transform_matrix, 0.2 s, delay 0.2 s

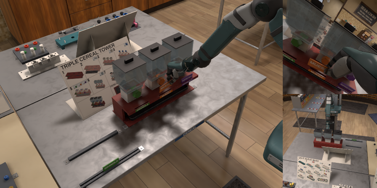R 679 60 990, 15 15 -98, 98 -12 13, 0, tips 15 38 124, 17 53 126, 7 44 63. Base. Camera -35 798 1811, 59 -46 -66, -64 -77 -4
matrix: 0.100 0.984 0.149 0.679 0.982 -0.122 0.147 0.060 0.163 0.131 -0.978 0.990; gripper: 0.000; thumb: 0.015 0.038 0.124; index: 0.017 0.053 0.126; middle: 0.007 0.044 0.063
base: 0.000 0.000 0.000

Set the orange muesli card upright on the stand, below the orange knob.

matrix: 0.103 0.980 0.169 0.695 0.983 -0.127 0.133 0.046 0.151 0.153 -0.977 0.961; thumb: 0.016 0.045 0.122; index: 0.018 0.044 0.123
